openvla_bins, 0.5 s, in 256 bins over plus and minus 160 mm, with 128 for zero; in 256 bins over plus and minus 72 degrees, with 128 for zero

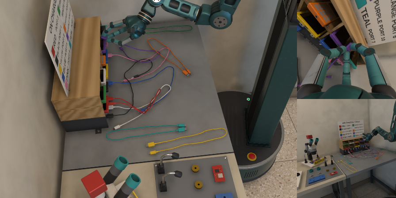R -161 -251 1337, -90 33 28, -28 -94 18, 10, tips 0 -9 152, 18 10 156, -9 5 153. Base. Camera 1058, -6 -62 -78

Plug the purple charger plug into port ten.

132 119 118 128 128 128 0 128 127 131 128 128 128 126 129 131 128 128 128
